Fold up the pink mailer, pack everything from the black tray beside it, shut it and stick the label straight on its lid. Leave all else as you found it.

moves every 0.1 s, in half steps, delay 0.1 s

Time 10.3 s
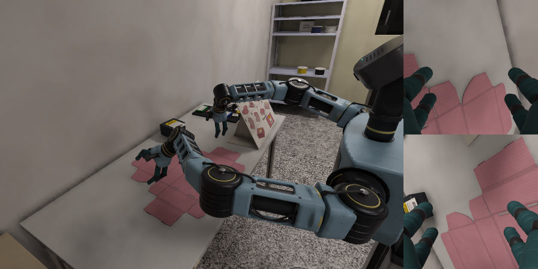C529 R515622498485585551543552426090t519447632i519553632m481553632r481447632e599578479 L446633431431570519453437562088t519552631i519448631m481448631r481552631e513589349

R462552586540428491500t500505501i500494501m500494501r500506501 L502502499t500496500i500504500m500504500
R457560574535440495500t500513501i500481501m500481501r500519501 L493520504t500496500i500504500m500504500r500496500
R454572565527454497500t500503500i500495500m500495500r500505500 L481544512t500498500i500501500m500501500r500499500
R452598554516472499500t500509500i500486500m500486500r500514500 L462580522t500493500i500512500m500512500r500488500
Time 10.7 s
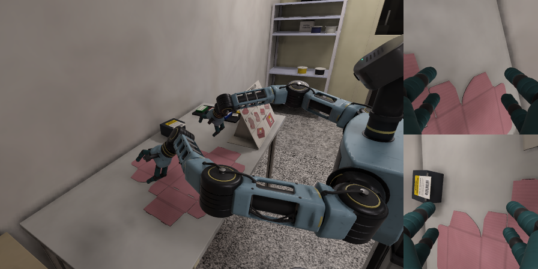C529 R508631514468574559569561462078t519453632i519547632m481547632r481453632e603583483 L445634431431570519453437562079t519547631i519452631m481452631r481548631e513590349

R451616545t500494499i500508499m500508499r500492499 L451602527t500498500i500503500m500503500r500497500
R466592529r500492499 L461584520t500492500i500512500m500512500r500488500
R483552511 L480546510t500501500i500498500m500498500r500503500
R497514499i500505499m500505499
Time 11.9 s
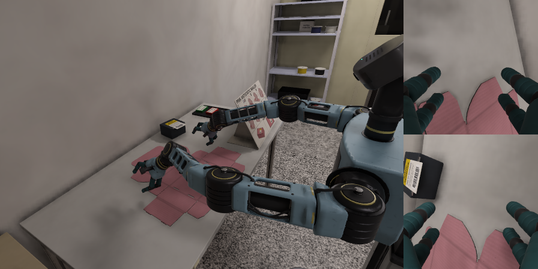C529 R499649523461570560573563475083t519450631i519550631m481550631r481451631e596596478 L437650435431570519453437562071t519544631i519457631m481457631r481544631e516599361

hold
R502526496 L502526499
R504550495 L503550498
R506558494 L507558496
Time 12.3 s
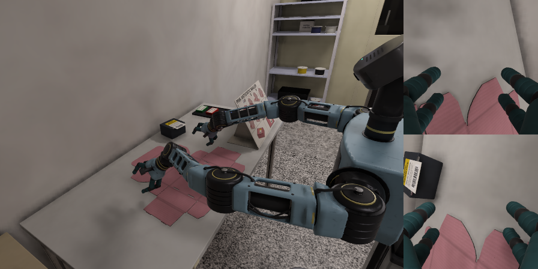C529 R499651523461570560573563475083t519450631i519550631m481550631r481450631e596596478 L437652435431570519453437562071t519544631i519457631m481457631r481544631e516599361

R511546491 L514546491
R527524476499498498500 L533524477500498500500
R544510461498498497500 L553510460499496498500
R553506452497498495500 L561504447497494495500m500496500
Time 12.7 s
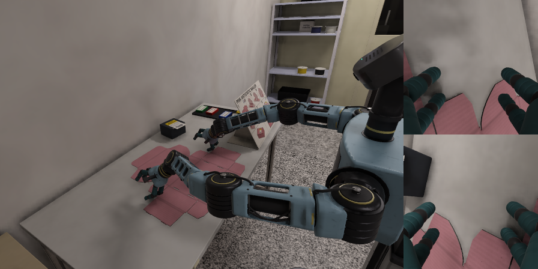C529 R501658520461570559574563475083t519450631i519550631m481546631r481450631e596599478 L440660433431570518453437562071t519544631i519457631m481460631r481544631e516603360

R553504452496498493500m500506500 L562504442496494493500
R551504453496498493500m500508499 L563502439493492493500m500493500
R552504451495498492500m500509499 L567502434493492493500m500492500
R554504447494498490500m500511499 L570504432494490490500m500491499
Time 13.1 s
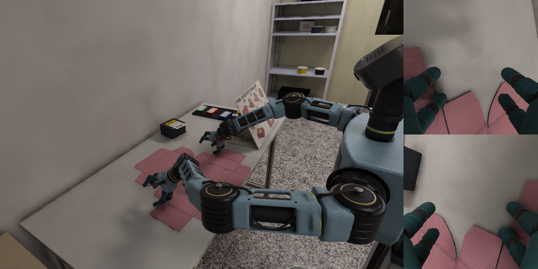C529 R509659513462572558576560475083t519450631i519550631m481544632r481450631e603596485 L450660424432572514449440561071t519544631i519457631m481461631r481544631e512600347

R556504443494498490500m500512499e525478517 L573504428494490490500m500490499
R556504443494498490500m500513498e521480515 L573504428494488490500m500489499
R556506446494498490500m500513498e520482513 L571506429494488490500m500489499
R552506451494498490500m500513498 L567506434494490490500m500489499
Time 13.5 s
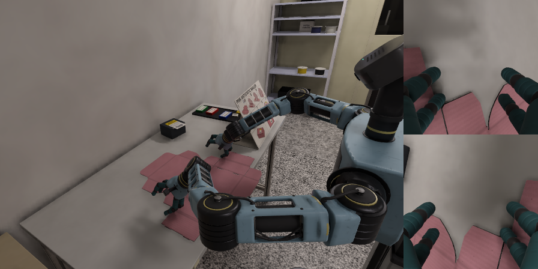C529 R517659504464575555579556475083t519450631i519550631m481546632r481450631e608592488 L461660414435575509444444560071t519544631i519457631m481459631r481544631e511598336

R547508454495498492500m500514498 L561506440492492491500m500489499e502492458
R541506460496498493500m500515498 L552506448493492493500m500488499e502492470
R535506466496500493500m500515497 L544506458m500487499
R523506476m500516497 L530504472
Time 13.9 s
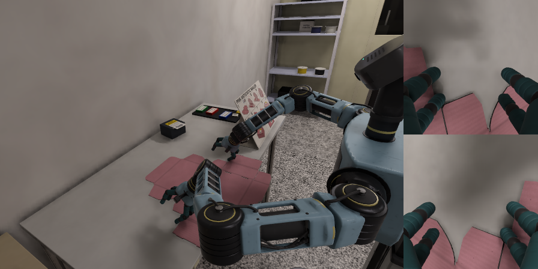C529 R526659496467579552582552474083t519450631i519550631m481547632r481450631e611590491 L472661403438579503438448559071t519544631i519457631m481459631r481544631e511597328

R511506488m500516497 L516504485498498497500m500486499
R500504500m500517497 L501502497m500485499
R493502504 L493502504
Rm500517497 L492502505m500484499
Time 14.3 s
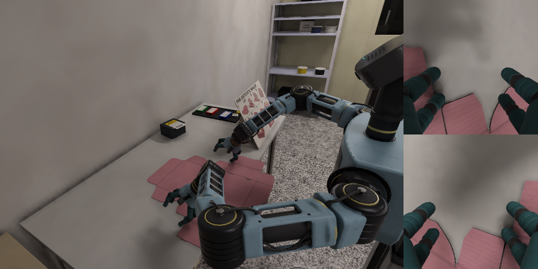C529 R527659494469580552582550473083t519450631i519550631m481549631r481450631e612589491 L474661401440580502436450558071t519544631i519457631m481458631r481544631e512597325

R498504504 L495502503498500501500
Rm500514497
Rm500513497
hold
Rm500512497 Lm500489499
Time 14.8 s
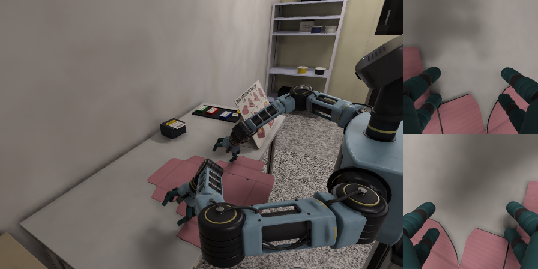C529 R526659495469580551582550473083t519450631i519550631m481552631r481450631e611589491 L474660401440580502436450558071t519544631i519457631m481454631r481544631e511596327

R501496502m500511497 L499496498m500490499
R499480503 L496480500
R498456504m500510498 L496456500m500491499
R498428501m500503499 L498428501m500496500
R502428499m500492502 L502428499m500507501
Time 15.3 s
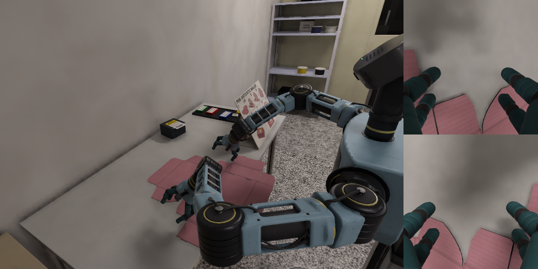C529 R526657495469580551583549473083t519450631i519550631m481561629r481450631e612588491 L473658402440580501436451558071t519544631i519457631m481447630r481544631e511596326

R503450498m500489502 L503450498m500509501
L502478499m500509501
Lm500505500
hold
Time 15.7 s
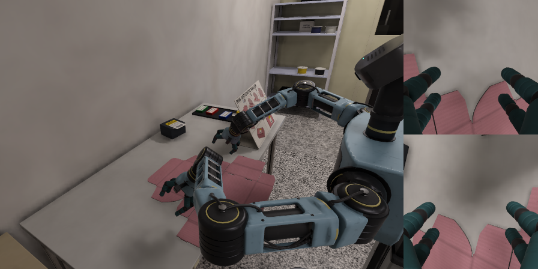C529 R526647495469580552582550473083t519450631i519550631m481552631r481450631e613584491 L473648401440580502436450559071t519544631i519457631m481454631r481544631e512592325

hold
hold
hold
hold
R503498501
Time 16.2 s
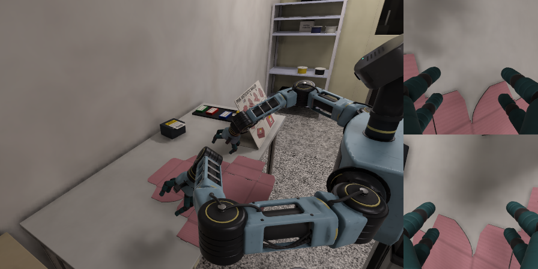C529 R526647495469580552582550473083t519450631i519550631m481551631r481450631e613584491 L473648401439580502436450559071t519544631i519457631m481456631r481544631e512592325

hold
R503498501
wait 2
B496501501
B484503503
B469505505
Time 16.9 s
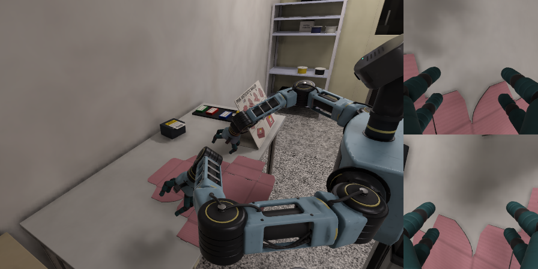C529 R526648495469580551583550473083t519450631i519550631m481551631r481450631e613584491 L473649401440580501436450559071t519544631i519457631m481456631r481544631e512592325

B461506507
B465505507
B478503504
hold
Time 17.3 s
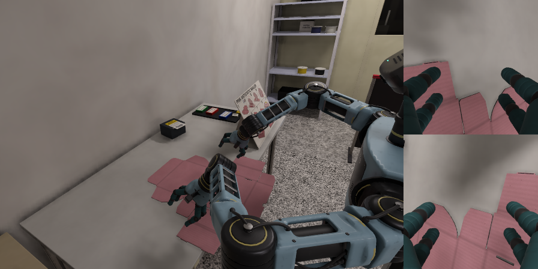C529 R533647484468580551583550475083t519450631i519550631m481551631r481450631e622584481 L482648390439579501435450557071t519544631i519457631m481456631r481544631e523592313

hold
hold
hold
hold
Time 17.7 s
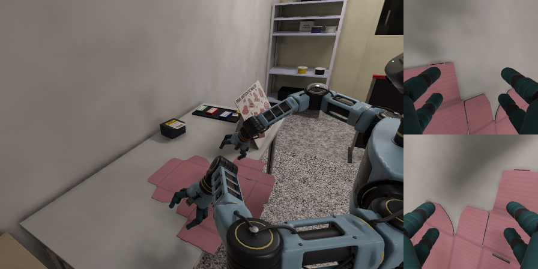C529 R534648483468580551583549474083t519450631i519550631m481551631r481450631e622584480 L483649388440580500435451557071t519544631i519457631m481456631r481544631e524592312

hold
hold
L499502503
hold
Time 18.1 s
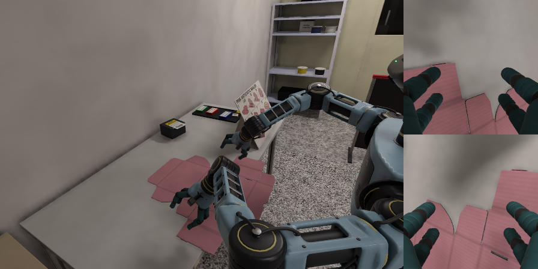C529 R535647482468580551583550475083t519450631i519550631m481551631r481450631e623584480 L484648387439580500435450557071t519544631i519457631m481456631r481544631e524592312

hold
R503494498 L503494498m500501500r500499500
R500482500 L500480500t500498500i500503500m500504500r500497500
R496472498496502498500 L506470506503500498500t500493500i500511500m500511500r500489500
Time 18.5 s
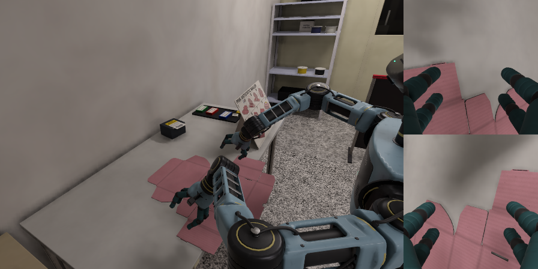C529 R535647482468580551583550475083t519450631i519550631m481551631r481450631e623584480 L484648387439580500435450557071t519544631i519457631m481456631r481544631e524592312

R488494479472506484500 L543486525514500485500t500497500i500504500m500505500r500496500
R476530453445512470500 L590514544527500472500t500490499i500515498m500515498r500485498
R465558427423516458500 L626536554537500461500t500500499i500498500m500498500r500501500
R457564409417516456500 L639542552540500457500t500499500i500499500m500499500r500501500
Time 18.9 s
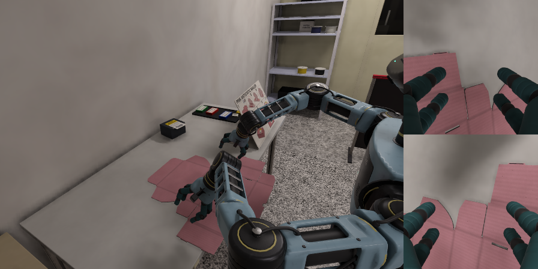C529 R533647479476588541585540466083t519450631i519550631m481551631r481450631e619585478 L490646391445583506432451554058t519538631i519464631m481464631r481536631e524592312

R453560391434512468500 L647538542530502468500t500502500i500495500m500495500e499518503
R450556376455508480500 L654532531516502481500t500499500i500499500m500499500r500501500
R445550363479504492500 L662528521t500499500
R444546361 L667526513501500495500i500501500m500501500r500499500
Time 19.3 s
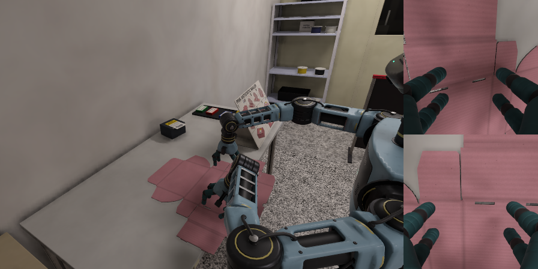C529 R525658462498600504587503451083t519450631i519550631m481551631r481450631e603595464 L513653399461589521423455546058t519537631i519463631m481463631r481537631e524596312

R458542397 L670522502500500496500t500496500i500507500m500507500r500493500
R479538442 L663520495t500499500i500501500m500501500r500499500
R494534483 L622530496t500495499i500507499m500507499r500493499
R502530499 L576548505t500499500i500501500m500501500r500499500
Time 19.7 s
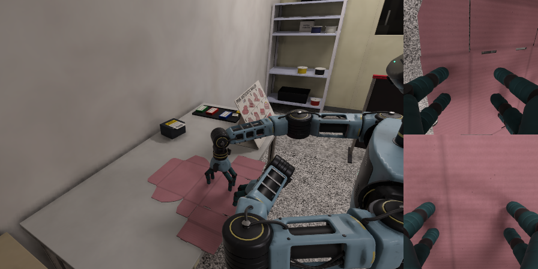C529 R518664443501600499587499450083t519450631i519550631m481551631r481450631e594600447 L537657400462590522422456545052t519535631i519466631m481466631r481534631e523599323

R502522503 L537560510500500500500i500499500m500500501r500500499e507526538
L517562513501500502500t500500501i500501500m500501500r500499500e505524527
L494544518503500505500i500499500m500500501r500501500e504520514
Rm500499501 L477520523504502507500t500499500m500501500e501506506
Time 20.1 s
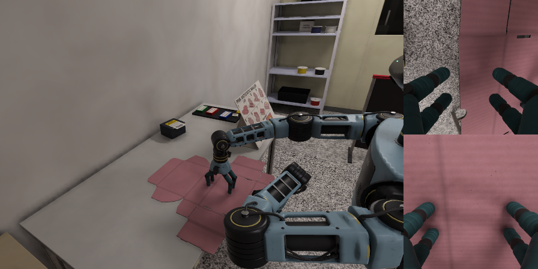C529 R518667442500600500586500450083t519450631i519550631m481550631r481450631e593601445 L551664401462590522422456545049t519533631i519468631m481468631r481532631e524604331

L465480523505502509500m500499500
L464450522506500510500
Rt500499500 L462430523
Ri500501501r500499500 L457428526i500503500m500502500
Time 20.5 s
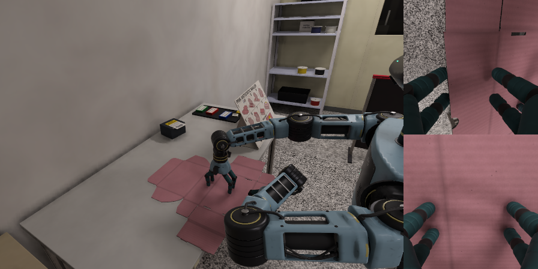C529 R518667442500600500586500450083t519450631i519550630m481551631r481450631e593601445 L547665405458588525425452544050t519532631i519466631m481466631r481532631e524603331

L445430533m500506500
L438438537501500502500i500509500m500509499
Ri500502501 L433452540505500509500i500509499m500510499
L430468542510500517500i500510499m500510499
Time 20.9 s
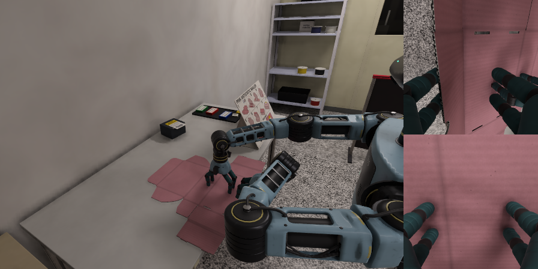C529 R518667442500600500586500450083t519450631i519549631m481550631r481450631e593601445 L539654409457587525425450544053t519532631i519463631m481463631r481532631e524598330

Rt500500501 L428492544513500522500i500510499m500510499
Rr500500501 L432510541513500522500
L450514530510500517500i500509499m500509499
Ri500503501 L476502515505500509500t500499500i500504500m500504500r500499500
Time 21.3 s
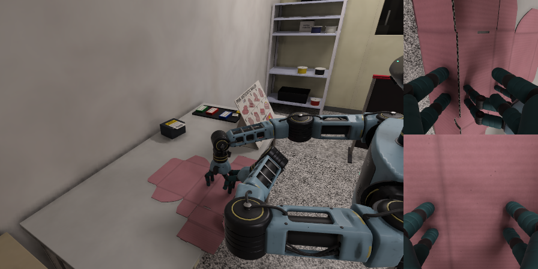C529 R518667442500600500586500450083t519450631i519549631m481550631r481450631e593601445 L528651416449580530431441541049t519532631i519467631m481467631r481532631e524597331

Rt500501500r500501500 L509458488500500500500t500495499i500506499m500506499r500493499e497474488
Re502506503 L529420464496506493500t500491498i500510498m500509498r500488498e497454469
Ri500500501m500498500 L519424451491532496500t500491499i500512498m500512498r500486498
R502520503t500504501i500493501m500492501r500506501 L493456450488562503500t500501501i500499501m500499501r500500501
